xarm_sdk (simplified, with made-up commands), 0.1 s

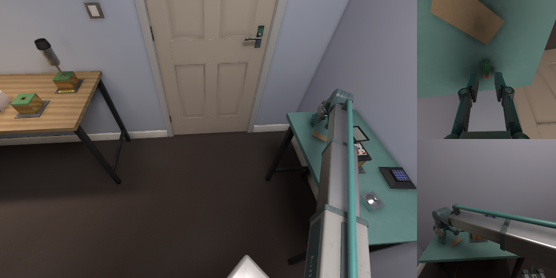R 962 365 48, 25 22 -94, -66 75 0, 28. Base. Camera 8 225 834, 43 45 -78, 72 -69 0
arm.set_servo_cartesian([962.0, 364.9, 47.7, 179.9, 19.8, -139.0])
arm.set_gripper_position(248)
base.move(0.0, 0.0, 0.0)

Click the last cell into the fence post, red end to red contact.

arm.set_servo_cartesian([963.1, 367.2, 44.7, 179.9, 19.9, -139.0])
base.move(0.1, 0.0, 0.0)
